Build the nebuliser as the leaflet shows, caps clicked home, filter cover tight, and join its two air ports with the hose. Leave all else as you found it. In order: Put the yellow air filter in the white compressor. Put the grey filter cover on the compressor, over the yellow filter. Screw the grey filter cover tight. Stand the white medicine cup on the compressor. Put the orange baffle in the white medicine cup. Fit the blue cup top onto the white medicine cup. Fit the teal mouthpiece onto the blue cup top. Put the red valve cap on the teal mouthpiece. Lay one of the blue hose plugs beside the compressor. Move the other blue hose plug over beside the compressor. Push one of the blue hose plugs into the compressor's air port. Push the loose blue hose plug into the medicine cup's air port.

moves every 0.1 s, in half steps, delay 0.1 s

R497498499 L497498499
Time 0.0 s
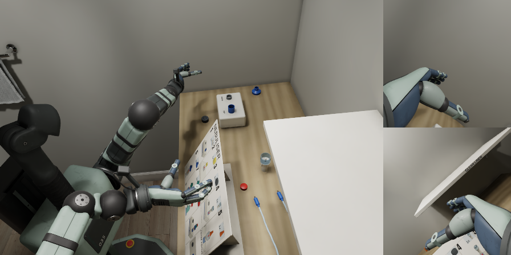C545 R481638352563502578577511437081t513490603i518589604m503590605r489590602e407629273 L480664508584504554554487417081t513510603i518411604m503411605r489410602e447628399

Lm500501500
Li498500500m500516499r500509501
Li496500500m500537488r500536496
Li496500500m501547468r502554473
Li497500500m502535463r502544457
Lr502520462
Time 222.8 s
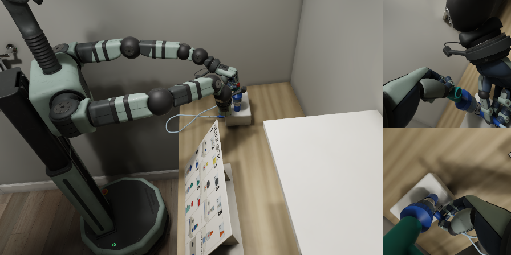C545 R513708492507541591499591459006t510529604i521549605m505548606r492536547e454640427 L523685494536592485417539539000t529445586i517465553m505466553r492468550e417639519

R517492501
R514490502
R514492502
R517496501
hold
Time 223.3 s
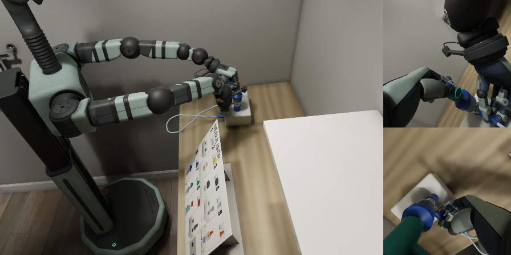C545 R514707493507541591499591459007t511530604i521550605m505548606r492536547e454640428 L522685494536592485417539539000t529445586i517465553m505466554r492468550e417639519

R516496498
R516492498
R518490499 Lm500501499
hold
R518494499
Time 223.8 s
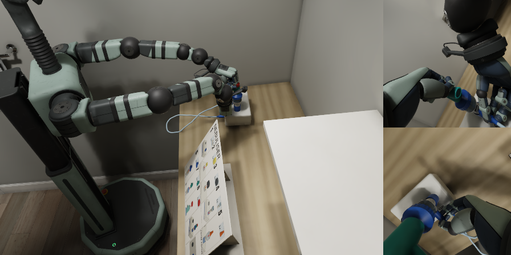C545 R514707493506541591499591459006t510530604i521550605m505548606r492536547e454641429 L522685494536592485417539539000t529445586i517465553m505466553r492468550e417639519

hold
hold
Lm500502499
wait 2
R518492499
hold
R520490500
R522488501
R522490501
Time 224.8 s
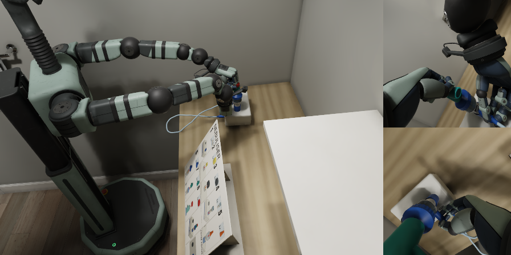C545 R514707493506542591498591458006t510530604i521550605m504548606r492536547e454641430 L522685494536592485417539539000t529445586i517465553m505466553r492468550e417639519

R522492499
R523494497
R523494497 Lm500502499
R525492498
R524488499
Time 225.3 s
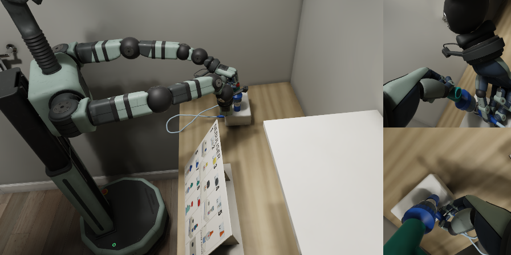C545 R514708493506542591498591458006t509530603i521550605m504548606r492536547e453641431 L522685494536592485417539539000t529445586i517465553m505466554r492468550e417639519

R522488499 Lm500502499
hold
R516492498
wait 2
R519492497
hold
